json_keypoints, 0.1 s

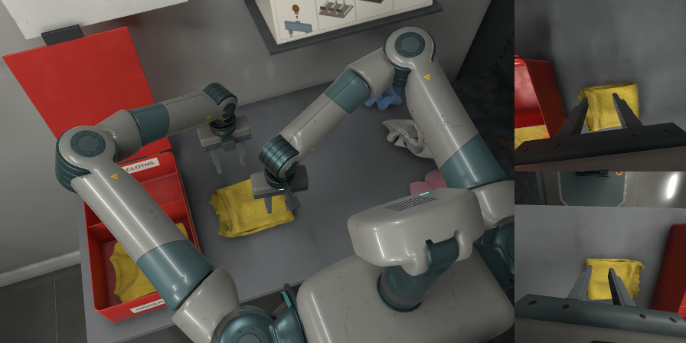R 429 72 135, 9 0 -100, 12 99 1, 39. L 600 155 130, -1 0 -100, 1 -100 0, 58. Base. Camera -87 232 1126, 54 -12 -83, -30 -95 -6
{"right": {"points": [417.8, 71.9, 254.0, 425.3, 42.6, 134.2, 432.6, 101.2, 134.8]}, "left": {"points": [601.4, 155.2, 249.7, 600.4, 115.6, 129.9, 600.0, 193.8, 129.5]}, "base": [0.0, 0.0, 0.000]}

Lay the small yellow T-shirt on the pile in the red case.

{"right": {"points": [419.4, 34.7, 256.3, 424.1, 5.0, 136.4, 433.5, 63.4, 136.9]}, "left": {"points": [600.0, 142.1, 251.6, 599.9, 102.3, 131.8, 599.4, 180.6, 131.4]}, "base": [0.1, 0.0, 0.000]}
